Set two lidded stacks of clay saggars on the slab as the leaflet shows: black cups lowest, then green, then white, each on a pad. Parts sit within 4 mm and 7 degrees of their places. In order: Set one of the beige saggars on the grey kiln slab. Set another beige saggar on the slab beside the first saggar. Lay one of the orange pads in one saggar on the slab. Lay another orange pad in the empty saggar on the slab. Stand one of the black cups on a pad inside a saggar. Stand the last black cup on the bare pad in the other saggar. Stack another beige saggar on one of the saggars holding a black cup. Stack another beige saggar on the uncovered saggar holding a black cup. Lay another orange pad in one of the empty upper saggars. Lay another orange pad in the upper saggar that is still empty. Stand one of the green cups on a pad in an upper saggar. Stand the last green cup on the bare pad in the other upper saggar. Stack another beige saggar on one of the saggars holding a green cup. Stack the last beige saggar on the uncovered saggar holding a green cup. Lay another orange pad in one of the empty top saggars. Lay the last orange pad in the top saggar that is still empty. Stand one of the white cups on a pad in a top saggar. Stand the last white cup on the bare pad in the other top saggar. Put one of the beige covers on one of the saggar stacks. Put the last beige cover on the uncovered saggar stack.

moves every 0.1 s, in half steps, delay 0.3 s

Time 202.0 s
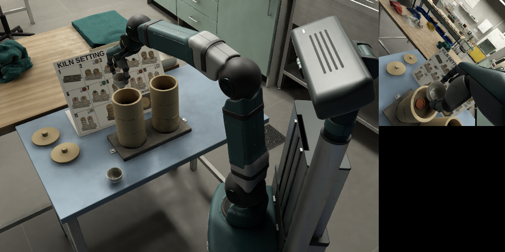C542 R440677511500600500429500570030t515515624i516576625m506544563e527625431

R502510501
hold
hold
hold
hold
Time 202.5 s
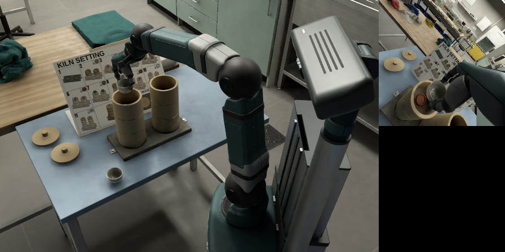C542 R443684513500600500431500572030t515515624i516576625m506544563e527625431

R500508500
R500518500
R499534502
R499548502
R500552500
R500546500
R500536500502500501500
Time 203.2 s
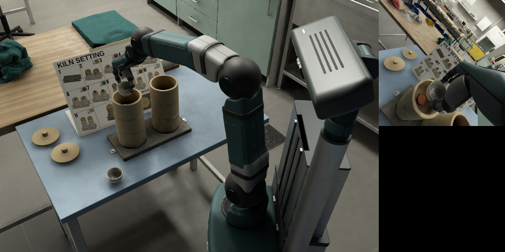C542 R443687513500600500431500572030t515515624i516576625m506544563e526625431

R502530501
R502520501
R500514500
hold
hold
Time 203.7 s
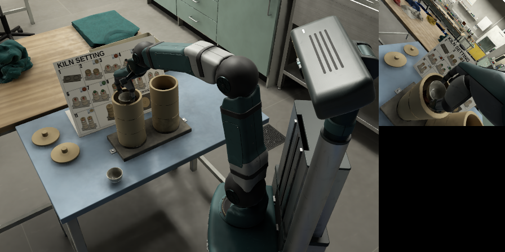C542 R443699513500600500431500572030t515515624i516576625m506544563e525625433

hold
Rt501507499i500493499
R500498500t500501500i500499500
R500496500t500498500i500502500
R500494500500500500500t500497500i500503500
R500492500
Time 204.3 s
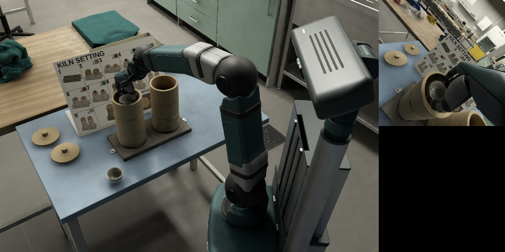C542 R443701513500600500431500572030t515515624i515576625m506544563e525625433

R500490500
R500486500t500501500i500502500m500499504
R500482500t500501500m500500506
R500478500m500500506
R501474498t500495500i500506500m500500506
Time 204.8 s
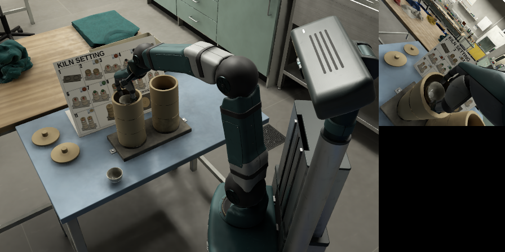C542 R443699513500600500431500572035t515511624i515580625m506544563e525625433

R497462495t500494500i500506500m500500506
R492452490500498500500
R485464479500494500500m500500503
R476484467500490500500i500501500
R463516451500486500500
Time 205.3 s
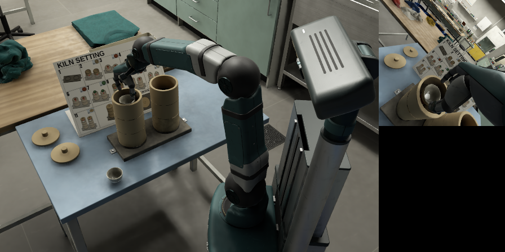C542 R443694513500600500431500572038t515510624i515584625m506544570e526625431

R459540437500484500500
R458558423500482500500
R462564416500482500500
R473568408500480500500
R483570407500482500500
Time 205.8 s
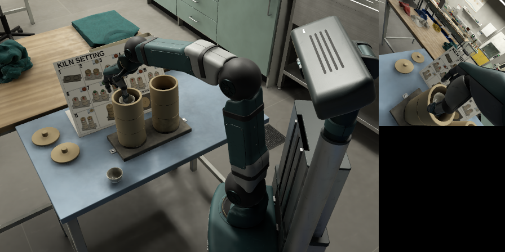C542 R436692503500600501424500565044t515506624i515587625m506544574e526624429

R498568404498482499500
R508566407498484499500
R512570416500486500500
R510576430500488500500
R506576454500492500500
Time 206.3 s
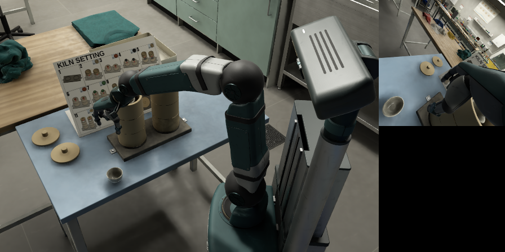C542 R431709481500600501414500551044t515506624i515587625m506544574e528624426

R503572474500496500500
R501560488
R500548494
R501532498500500500500
R500520500
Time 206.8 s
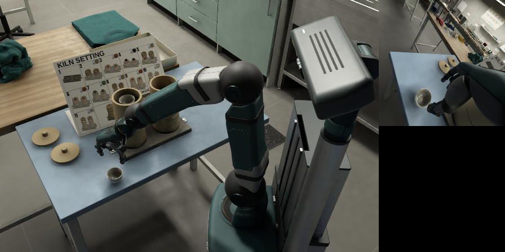C542 R434728466500600501410500543044t515506624i515587625m506544574e526624426

R500508500
hold
R500500500
hold
hold
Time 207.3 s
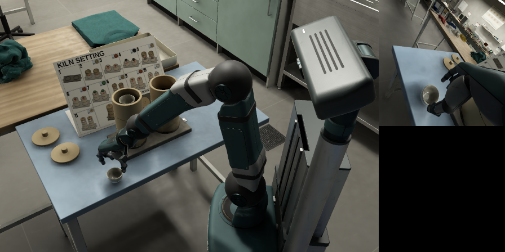C542 R434736465500600500410500543044t515506624i515587625m506544574e521625428

hold
R500508500
R500520500
R500532500
R500536500
R500530500
R500520500t500507500i500494500
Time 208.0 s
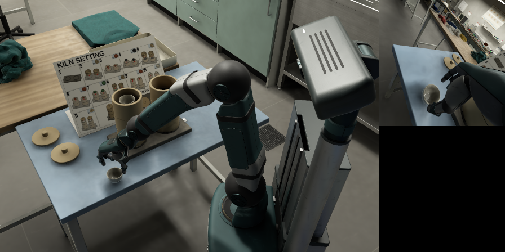C542 R434738465500600500410500543044t515506624i515587625m506544574e520625429

R500510500t500513500i500488500
R500506500i500488500
Rt500510500i500488500
Rt500499500i500498500
Rt501504499i501494499m500500498
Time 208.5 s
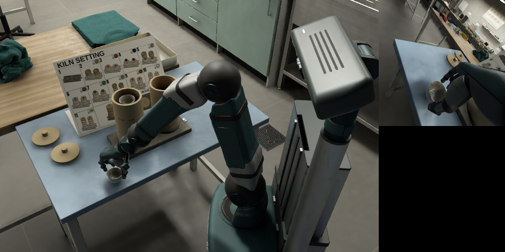C542 R434744465500600500410500543040t515509624i515584625m506544574e515627431

Rt501510499i502489498m500500497
Rt501513499i502488498
Rt500515498i501487498m500500497
Ri501487498m500500497
R500498500t501514498m500500497
R500494500i501486498m500500497
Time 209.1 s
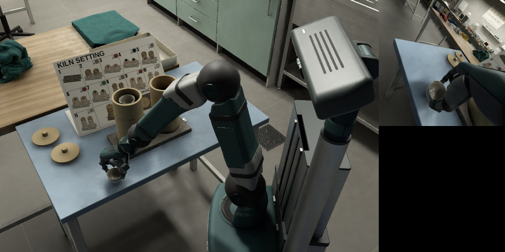C542 R434745465500600500410500543030t515515624i516577625m506544572e515627431

R500486500
R500476500m500500497
R504458501498502499500
R511440507m500500497
R529426516500506500500
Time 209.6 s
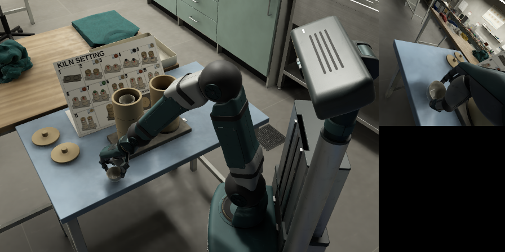C542 R434743465500600500410500543030t515515624i515577625m506544567e516627430

R547420527500512500500
R564422540500518500500m500501498
R572430548500520500500
R574434555501522498500
R573434559501524498500
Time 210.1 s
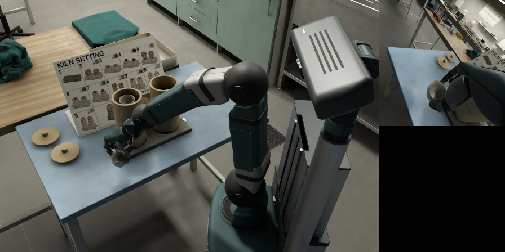C542 R439728468500600500412500547030t515515624i515577625m506544564e529624424

R568432565501526498500
R564432571501526498500
R559430575501526498500
R554430578501524498500
R549430581501524498500
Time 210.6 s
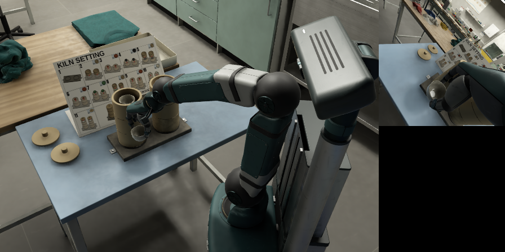C542 R456710481499600500423500564030t515515624i515577625m506545563e545624414

R544432586501522498500
R536432590500520500500
R530432591502518501500
R524434591502516501500
R518438588500514500500
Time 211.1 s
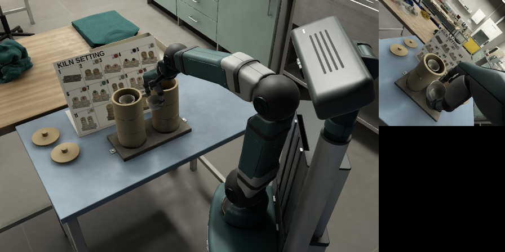C542 R470690502500600499440500580030t515515624i515577625m506545563e544624412

R512446580500512500500
R508456572500510500500
R505474561502506501500
R505496553502506501500
R503522536
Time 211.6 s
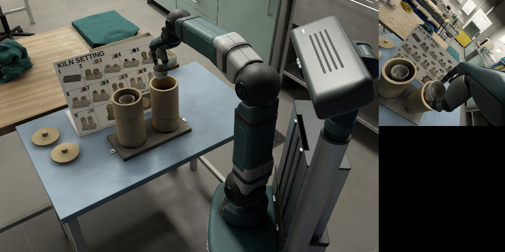C542 R473674524500600499451501587030t515515624i515577625m506545563e536623422

R503542521
R502550509
R501542504500500500500
R502530501
R502518501
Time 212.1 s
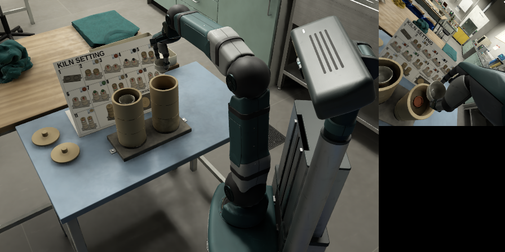C542 R474678534500600500454500589030t515515624i515577625m506545563e531624431

R500508500
R500502500
hold
hold
hold
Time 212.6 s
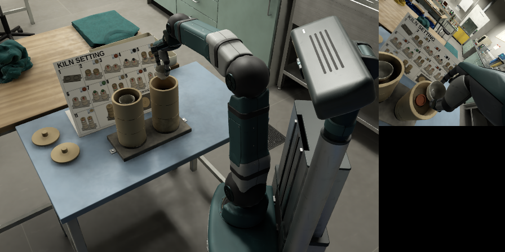C542 R474684534500600500454500589030t515515624i515577625m506545563e531624432

R501508498
R502520499
R502536499
R500548500
R500552500
R500548500
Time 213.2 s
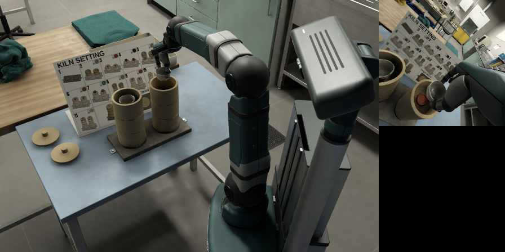C542 R474687534500600500454500589030t515515624i515577625m506545563e531624431

R500538500
R500530500
R500520500
R500514500
R500508500
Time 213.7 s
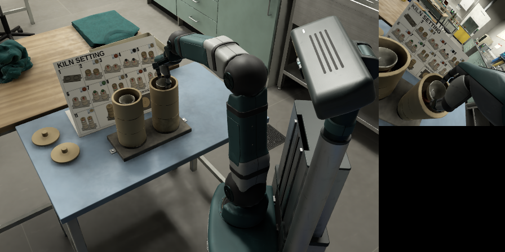C542 R474698534500600500454500589030t515515624i515577625m506545563e530625433

hold
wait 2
R500498500t501507499i500493499
R500496500t500499500i500499500
Rt500498500i500502500
R500494500t500497500i500504500
